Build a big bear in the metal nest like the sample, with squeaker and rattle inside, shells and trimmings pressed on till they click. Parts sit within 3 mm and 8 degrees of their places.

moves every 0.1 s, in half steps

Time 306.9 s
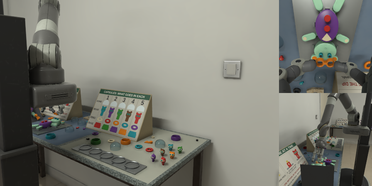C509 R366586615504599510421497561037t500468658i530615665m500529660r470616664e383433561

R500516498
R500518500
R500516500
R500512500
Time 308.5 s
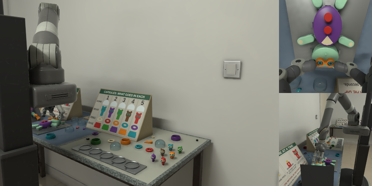C509 R366594615504599510421498561037t500468658i530615665m500529660r470616664e381439565

R500504500
R500502500
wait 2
Rt500501500i500502498m500499500
Rt500499500i500501500m500499500
Rt500498500m500502500
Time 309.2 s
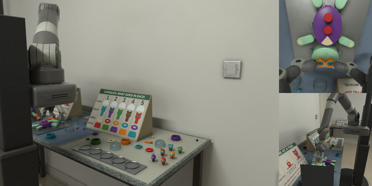C509 R366595615504599510421497561037t500468658i530614666m500529660r470616664e381439565

Rt500497500m500503500
Rt500497500i500499501m500504500
Ri500501499r500502498
Rt500499500i500506495r500506496
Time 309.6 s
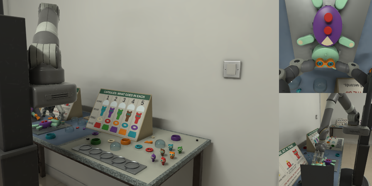C509 R366595615504599510421498561043t500465658i530616665m500532660r470616664e381439565

Ri500506495r500507494
R500494500i500510492r500506495
R500484500i500508493
R500482500500508502500t500503500m500495500r500503498
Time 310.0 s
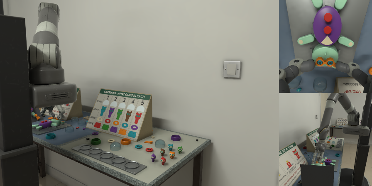C509 R366593615504599510421497561045t500465658i530623659m500533660r470623658e382438564

R500490500498524502500
R500500500498534502500t500506500
R500502500498536502500t500506500m500495500
R500500500498536502500
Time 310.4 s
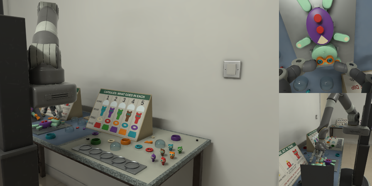C509 R366592615505600507437497578034t500470658i530625657m500527660r470625657e381438564

R500500500498536502500t500503500m500495500
R500500500498536502500t500503500m500495500
R502500500498536502500t500503500m500495500
R500500500500536502500t500503500m500495500
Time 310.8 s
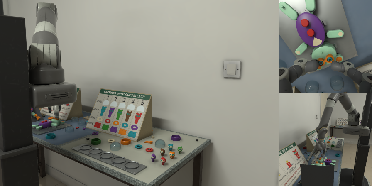C509 R366592615505600504462498592025t500473658i530625657m500521660r470625657e379439564

R500500500500536502500t500504500m500496501
R500498500498536502500t500504500m500496501
R502498502498536502500t500504500m500495500
R502500502500536502500t500505500m500494500
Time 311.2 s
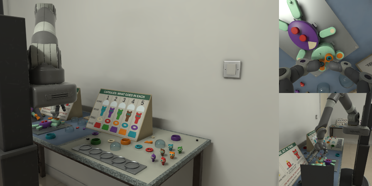C509 R366592615505600502486499599017t500477658i530625657m500517661r470625657e377439564

R500502498500536502500m500494500
R500500498500534502500t500505500m500495500
R500500500499536504500t500505499m500494499
R502500500499536504500t500505499
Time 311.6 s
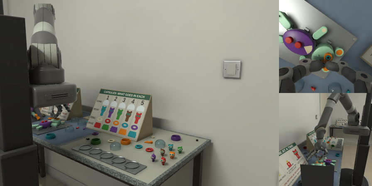C509 R366592615503600500514499599005t500481659i530625657m500510660r470625657e376440564

R502500500500536502500t500505499m500497500
R500500500502536502500t500505499
R500500500502536502500t500505500
R502500500502536502500t500505500
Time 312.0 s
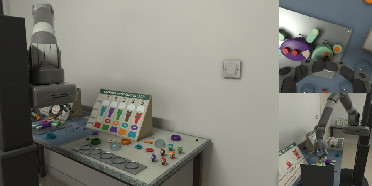C509 R366592615501600500545500589000t500487658i530625657m500507661r470625657e374440563

R500500500500534502500t500501499i500499500m500498499
R500500500500526502500t500501498i500497503m500497498r500497502
Ri500495505r500496503
R500504498500502500500t500501499i500494505r500495504
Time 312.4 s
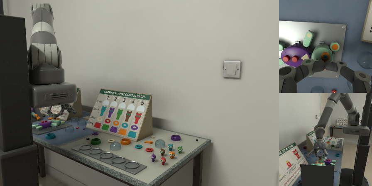C509 R366592616500600500561500579000t500487658i530622659m500507660r470622659e373440563

R500512498i500497502r500495504
R500518500i500498501r500495504
R500520500i500498502
R500528500r500498502
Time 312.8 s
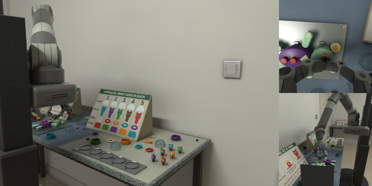C509 R366594616500600500561500579000t500488656i530618662m500507658r470617663e373441564

R500536500500500500500i500497502
R500538498i500501499
R500536498i500501499
Ri500499500
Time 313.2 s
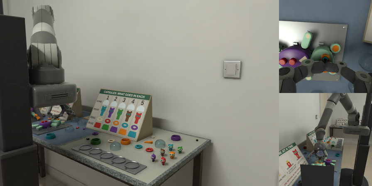C509 R366595616499600502561499579000t500488653i530617663m500507655r470616664e374442565

Ri500498501
hold
R500518498t500500504i500501499m500499504r500500499
R500488498t500495505i500505497m500506505r500504497
R503460496t500490504i500508494m500513504r500508493
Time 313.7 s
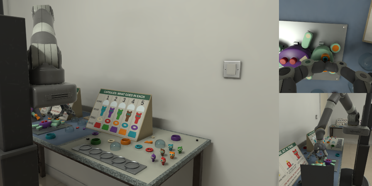C509 R366594615499600500561500579000t500487656i530617663m500508659r470617663e374441564

R509438493498504498500t500489502i500508494m500514502r500508493
R528438476498514498500m500510500
R556454455498528498500
R577468440496540497500t500498500
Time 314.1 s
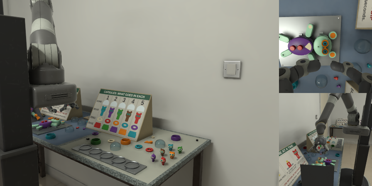C509 R373582610501600500570500572022t500477658i530624657m500522660r470624657e376431556

R584478435495548495500
R584484437495552495500
R585490441493554495500
R587492444492556497500
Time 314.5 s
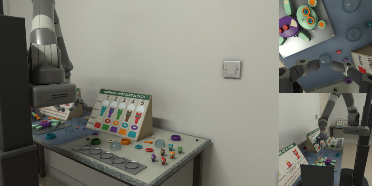C509 R392578596503600496592499539023t500476658i530625657m500522660r470625657e381424550

R588492446492556497500
R588490446492556497500e519492495
R590488446492556497500
R593486451492554499500
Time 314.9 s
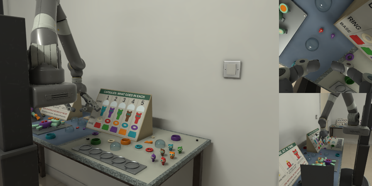C509 R409576585501600490600499501023t500476658i530625657m500522660r470625657e387421548

R595484453492554501500
R597484454492554501500
R597482454492554501500
R597484454492554501500
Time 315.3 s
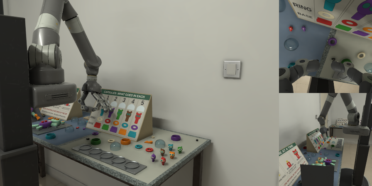C509 R430572575495599485591498459023t500476658i530625657m500522660r470625657e398420549

R599486456492554501500
R597488454493554503500
R595492451493554503500
R596494447493554503500
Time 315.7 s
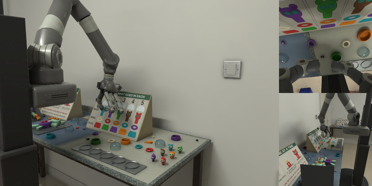C509 R455569563485598484562497421023t500476658i530625657m500522660r470625657e410422552

R594496447495554505500
R594498447495556505500
R594498445495556505500
R593498445497554506500
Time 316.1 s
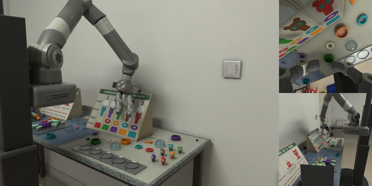C509 R476568551475596489523495403023t500476658i530625657m500522660r470625657e427428554

R591500442499554506500
R592500438499552506500
R592500438499550504500
R592502457499548504500
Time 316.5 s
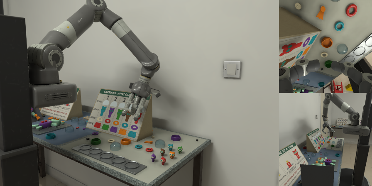C509 R496568538468595500482494402023t500476658i530625657m500522660r470625657e447436552

R598506486501544504500
R596514518501534504500
R585524547502522502500
R566540564500510500500
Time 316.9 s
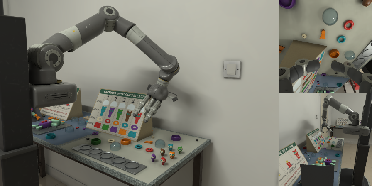C509 R517571541465593509457493410023t500476658i530625657m500522660r470625657e462449551

R543560572500502498500
R519568568
R499566557
R489554539
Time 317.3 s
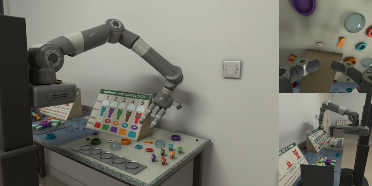C509 R523585555465593509456492411023t500476658i530625657m500522660r470625657e467463555

R490544521
R497534508
R500522502
R498510500
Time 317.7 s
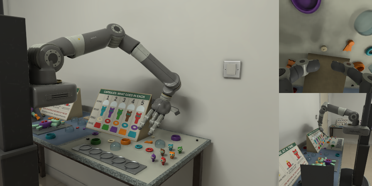C509 R522593557466593510456493411023t500476658i530625657m500522660r470625657e467468557

R498504500
hold
R500500500
hold
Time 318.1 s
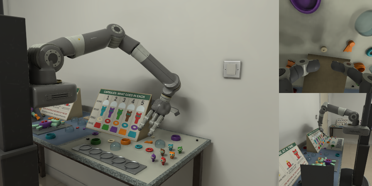C509 R522593557466594510456493411023t500476658i530625657m500522660r470625657e467468557

R500506500
R500520500e501518506
R500534502
R500540502
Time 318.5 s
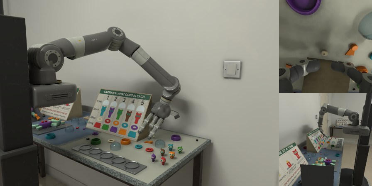C509 R522599558466594510456493410023t500476658i530625657m500522660r470625657e468472558

R502538500
R500530500
R500522500
R500512500
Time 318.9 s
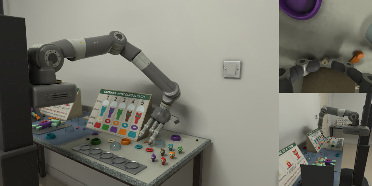C509 R522605558466594510456493411023t500476658i530625657m500522660r470625657e470477558

R500506500
hold
hold
Rt500505500m500496500
Rt500506500m500495500
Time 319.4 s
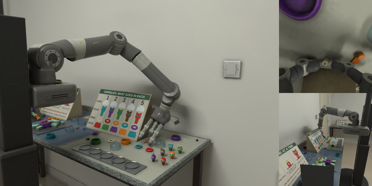C509 R522605558466594510456493411022t500477658i530625657m500522660r470625657e470477558

hold
Rt500504500m500495500
Rt500503500m500495500
Rt500503500m500495500
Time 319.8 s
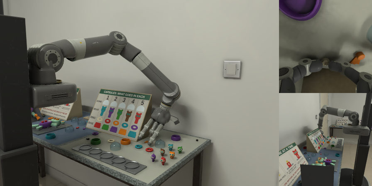C509 R522605558466594510456493411011t500482658i530625657m500516660r470625657e470477558

Rt500500499i500499501m500498499r500499501
Ri500497503r500497503
Ri500496504r500496504
Rr500495504
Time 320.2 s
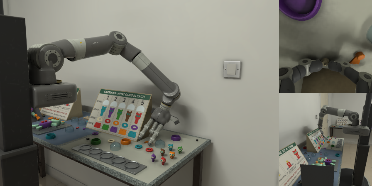C509 R522605558466594510456493411011t500481658i530622659m500515660r470622659e470477558

R500496500t500502499i500497502m500498499r500494505
R500494500
R500490500i500498502
R500486500i500496503r500498501
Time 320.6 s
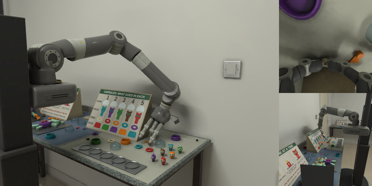C509 R522604558466594510456493411011t500481658i530620661m500515660r470617663e469476558

R500480500
R500476500i500499501
R500476500i500499500
R498482500
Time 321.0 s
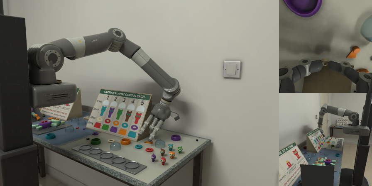C509 R522599558466594510456494411011t500481658i530616664m500515660r470615664e468473558

R498486500i500499500
R500492500
hold
hold
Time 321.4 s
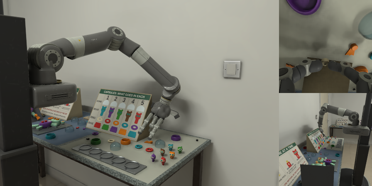C509 R522597558466594510456493411011t500481658i530615664m500515660r470615664e468471558

R500486500
R500470498
R503450494
R505436485
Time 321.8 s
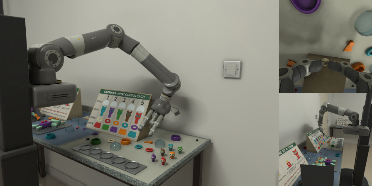C509 R522591557466594510456494411011t500481658i530615664m500515660r470615664e467467557

R504424466
R501420447
R488420437500498500500
R468428436500494502500
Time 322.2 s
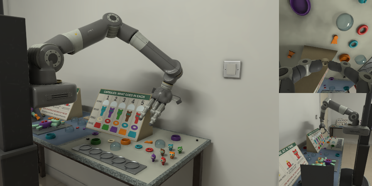C509 R522574547467594510456494410011t500481658i530615664m500515660r470615664e463453552

R441450441500488502500
R419472450498480502500
R406486470498468502500
R400494491500456502500
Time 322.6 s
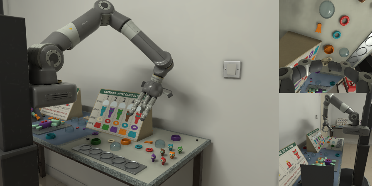C509 R505566536466594505470494405011t500481658i530615664m500515660r470615664e454439549

R404498514498446502500e430464519
R413500534498440502500
R417502545498440502500
R423502548498440502500
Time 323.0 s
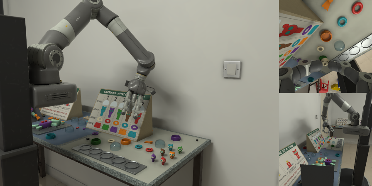C509 R485566541467594490513494401011t500481658i530615664m500516660r470615664e438431552

R429500547500440500500
R433500548500440500500
R437500548500442502500
R439500549500442502500
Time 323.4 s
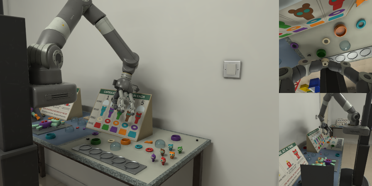C509 R470565552475594476557494418011t500481658i530615664m500515660r470615664e423427554

R441500547500442500500
R439500547500442500500
R438500544500442500500
R436500540500442500500
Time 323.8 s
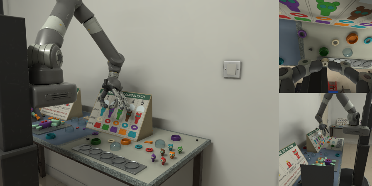C509 R457566562489594467587493452011t500481658i530615664m500516660r470615664e411424554

R431500535500442502500
R428500530500442500500
R423502523500442500500
R418504519500442500500
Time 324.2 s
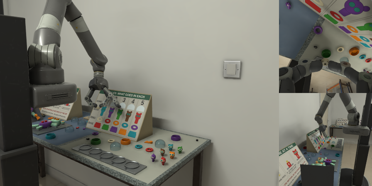C509 R441566569505594465600493496011t500481658i530615664m500516660r470615664e398421550

R414504514500442500500
R411504511500442500500
R413506510500442502500
R415506510500442502500
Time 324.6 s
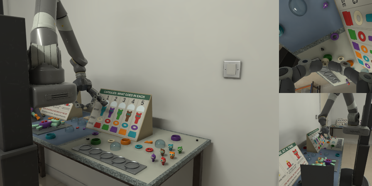C509 R422567571520594471591493541011t500481658i530615664m500516660r470615664e386418544

R418506515500442500500
R420508517500442500500
R427508524502442502500
R434510529502442502500
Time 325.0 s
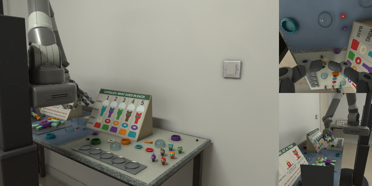C509 R404569576530594483563493577011t500481658i530615664m500516660r470615664e377418539

R439512534500442500500
R443514539500442500500
R445516539500442500500
R449518538500442500500
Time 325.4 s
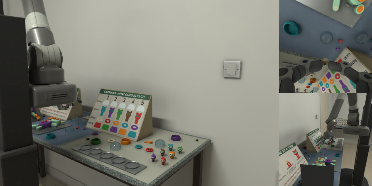C509 R391572584535594498523494597011t500481658i530615664m500516660r470615664e370420539

R449522540502440500500e465516500
R446524544502440502500e465518502
R446526546500442502500e470522509
R447528550502442500500e473524514
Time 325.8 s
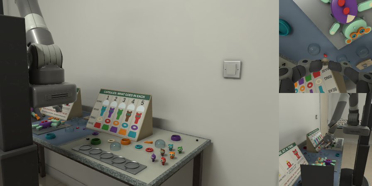C509 R379577594532594513477494597011t500481658i530615664m500516660r470615664e362424540

R444530553502442500500e477526518
R442528555502444502500
R451528552502452502500
R460530546500462500500
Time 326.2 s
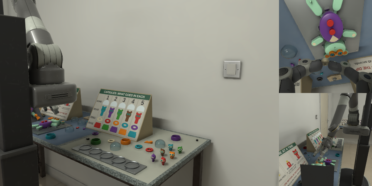C509 R367584607523594526439494579011t500481658i530615664m500516660r470615664e358431545

R475532530500478500500
R487532514
R495524505
R500514500
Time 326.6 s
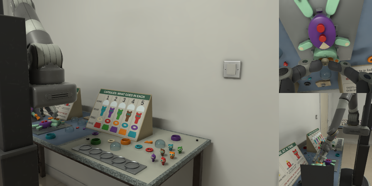C509 R362591611521594528431494572011t500481658i530615664m500516660r470615664e355437549

R502506498
hold
R500500500
hold
hold
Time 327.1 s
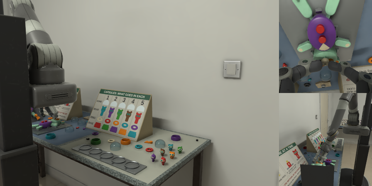C509 R362591611521594528431494572011t500481658i530615664m500516660r470615664e354437549

R500502500
hold
R498504498
R498504498
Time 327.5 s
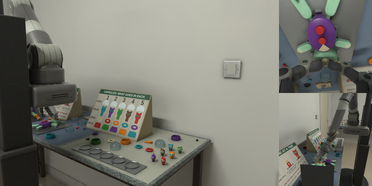C509 R362592611521594528431494573011t500481658i530615664m500516660r470615664e354438550

hold
R500504500
R500506500
R500508500
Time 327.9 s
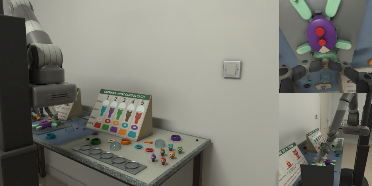C509 R362593611521594528431494572011t500481658i530615664m500516660r470615664e353439550

R500508500
R500506500
hold
hold
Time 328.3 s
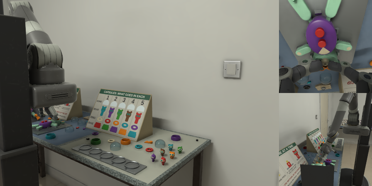C509 R362594611521594528431494573011t500481658i530615664m500516660r470615664e352440550

Rt500501500
Rm500499500
Rt500499500m500501500
Rt500498500m500503500
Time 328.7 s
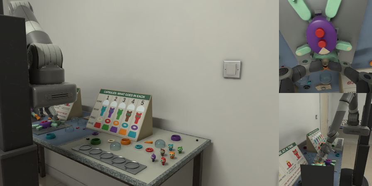C509 R362594611521594528431494572011t500481658i530615664m500516660r470615664e352440550

Rt500496500m500504500
Rt500496500i500504497m500505500r500504497
Ri500507495r500507495
Ri500507495r500507495
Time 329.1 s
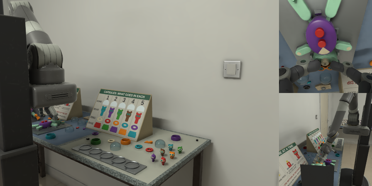C509 R362594611521594528431494572020t500477658i530619662m500520660r470619661e352440550

Ri500505496r500505496
hold
Ri500502498
R500494498r500501499
R502488498500500502500
